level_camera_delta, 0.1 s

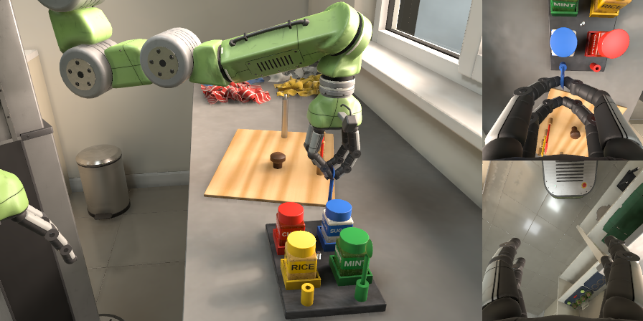R -317 371 410, 0 100 0, 76 0 65, 126, tips 18 -74 147, 18 74 147, -18 74 147, -18 -74 147. L 161 372 687, 0 100 0, -100 0 -8, 0, tips 18 6 146, 18 -9 146, -18 -5 145, -18 5 145. Base. Camera 508, -1 46 89, 100 2 0

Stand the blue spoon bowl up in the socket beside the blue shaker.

R500500500500500500500 L499505500t500477487i500536476m500533477r500467477 B500500500
